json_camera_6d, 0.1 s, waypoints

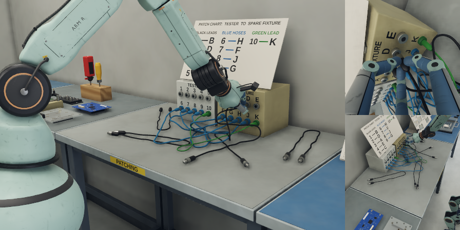R 232 -32 1243, 53 33 78, -44 89 -8, 8, tips 0 -11 146, 11 4 143, -13 4 144. Base. Camera 415, -4 -96 -26
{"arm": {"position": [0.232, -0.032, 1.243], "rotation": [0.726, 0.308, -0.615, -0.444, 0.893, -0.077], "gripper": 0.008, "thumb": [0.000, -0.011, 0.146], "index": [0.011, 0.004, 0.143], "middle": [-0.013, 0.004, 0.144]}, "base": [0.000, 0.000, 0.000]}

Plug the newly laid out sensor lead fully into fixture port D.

{"arm": {"position": [0.238, -0.036, 1.248], "rotation": [0.729, 0.310, -0.610, -0.446, 0.891, -0.081], "gripper": 0.000, "thumb": [0.000, -0.008, 0.144], "index": [-0.005, 0.000, 0.134], "middle": [0.004, 0.000, 0.134]}, "base": [0.001, 0.000, 0.000]}
